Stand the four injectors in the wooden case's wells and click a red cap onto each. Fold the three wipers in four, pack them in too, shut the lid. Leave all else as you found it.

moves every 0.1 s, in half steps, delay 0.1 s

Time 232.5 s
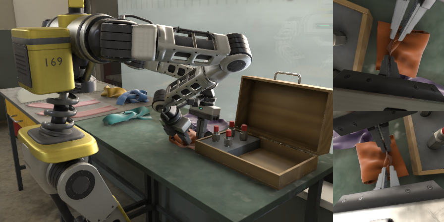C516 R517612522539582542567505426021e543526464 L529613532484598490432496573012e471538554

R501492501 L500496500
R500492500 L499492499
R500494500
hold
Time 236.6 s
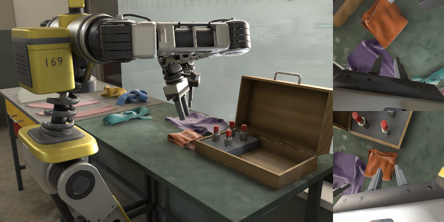C516 R514588522525597497459507409034e543517468 L515588559498600495402499519032e450522590

R496502507503522506500 L485500522500486500500
R496502507503522503500 L485500522501486501500
R495500509503522503504 L487500523501486501505
R497500509504524504500 L487500523501486499500
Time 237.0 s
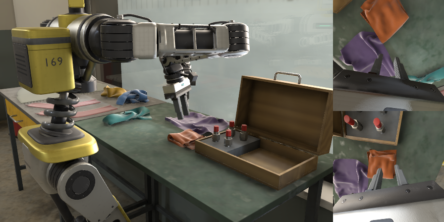C516 R513589523521598495444508417034e542519469 L512588564498600495400498508032e447522593

R496500507504524504500 L485500522501486499500
R496500507503522503500 L485500522501486501497
R495502509503522503500 L487502523501486501500
R495502509503522503500 L487502523500486500500
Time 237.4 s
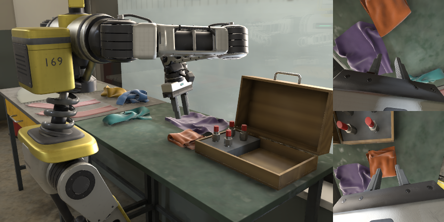C516 R512589525518598494430508429038e542520470 L509588569499600496400499497034e443522595

R496500507503522503500 L485500522500486500500
R497500509503522503500 L487500520501486501500
R497500509503522506500 L487500523503486500500
R496500507503522506500 L487500523501486499500e482492511
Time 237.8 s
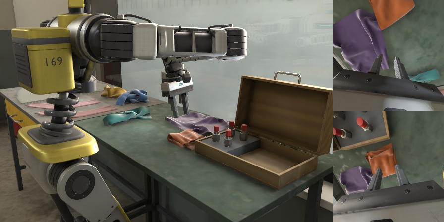C516 R512589527514599494419508442038e542521470 L506589574499600497401498486034e439522598

R496500507503522503504 L485500522500484500503
R495500509503522503500 L485500522500486500500
R495500509503522503500 L487500523501486501500
R495502509503522503500 L488500522501486501500
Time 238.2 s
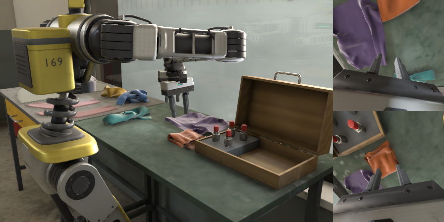C516 R511589529510599494410507457042e541523471 L503589579500600497403499476037e435521600

R497502509504524504500 L487500523500486500500
R496500510504524504500 L485502522501486499500
R495500509503522503500 L485502522503486500505
R495500509503522503500 L485500522501486501500
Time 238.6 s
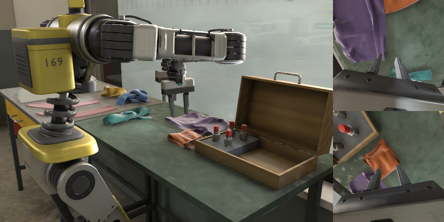C516 R510589531507600495404505473042e541524471 L500589584500600498406500465037e431521602

R496500510504522504500 L485500522500486500500
R496500510504522504500 L487500523500486500500
R496500507502522504504 L487500523500486500500
R496502507502522504500 L485500522503484500500
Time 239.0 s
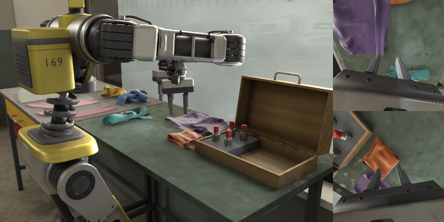C516 R509589533503600497401503490043e541525471 L497589589500600499411499455042e427521603

R496502507503520503497 L487500520503486500503
R497500506501512501500 L493500513500492500500
L499500504500498500497
hold
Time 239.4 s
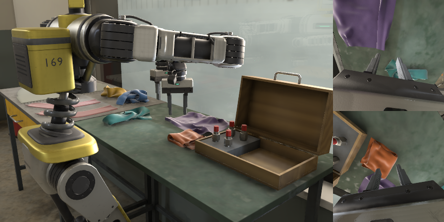C516 R508589534501600498400501502043e541526472 L495589592500600499415500448045e425521604

hold
L500500500
hold
hold
R500500503501508501504 L496500507500496500500
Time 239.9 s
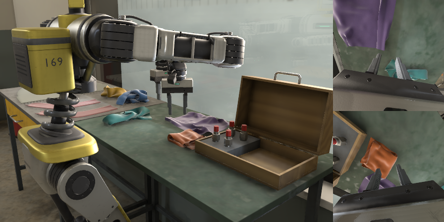C516 R508589534501600498400501502043e541526472 L495589592500600500414500448040e425521604

R499500504503514503500 L492500512500492500500
R499500504501512501500 L492500512500492500500
R497500503501508501497 L495500509500494500500e496494502
Le496492502
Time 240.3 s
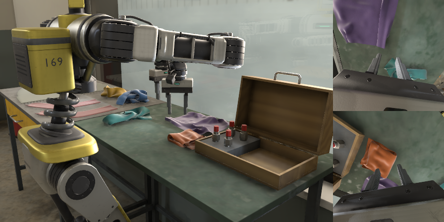C516 R508589535499600499401499511044e541527472 L494589595500600500417500444040e423520604

Re500492503
hold
hold
R500502500
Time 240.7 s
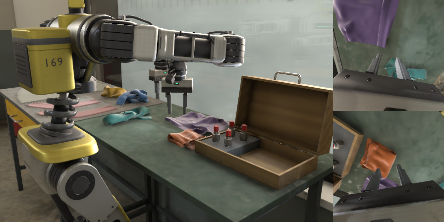C516 R508589535499600499401499511044e541525472 L494589595500600500417500444040e424519604

hold
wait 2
R500502503499504499500
R502506504500508497503
R502510507500514497500
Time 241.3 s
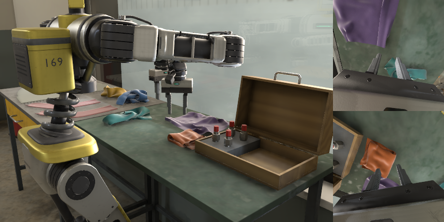C516 R508590536500600499401500514047e540526472 L494589595500600500417500444040e424519604

R500512508500518497495
R500512511498520496500
R502514513498522496500
R502514513498522496500
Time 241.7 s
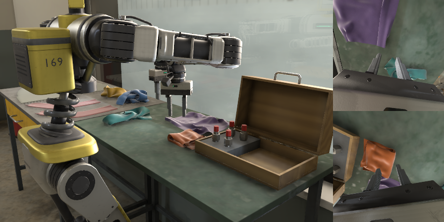C516 R508592538503600498404503528042e539527475 L494589595500600500417500444040e424519604

R502514513500522497500
R502516513500524497500
R503516511498524496497
R502514513500522494507
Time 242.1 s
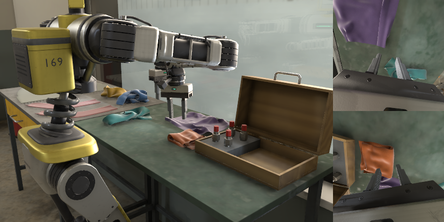C516 R509596541505600496411506545040e537529479 L494589595500600500417500444040e424519604

R502514513500522494500
R500516511498524496500
R502520510498522496500
R502526507500514497500
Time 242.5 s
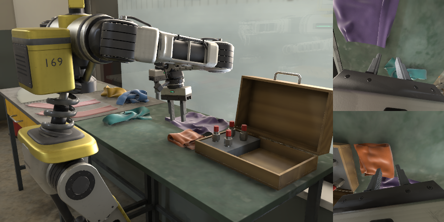C516 R509600543508600494420510559039e535531482 L494589595500600500417500444040e424519604

R502532504
R500530500
R500524500
R499512501
